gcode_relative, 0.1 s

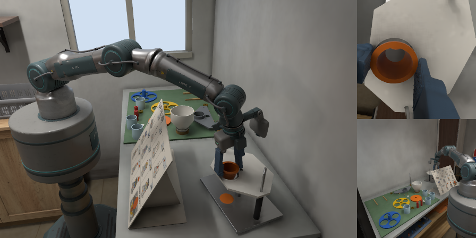R 702 -432 162, 20 5 -98, 95 23 21, 61. Base. Camera 412 -1104 733, 12 86 -49, 99 -14 -1

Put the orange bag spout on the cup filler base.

G91 G1 X0.2 Y-0.3 Z-0.4 A0.0 B0.0 C0.0 S55.5
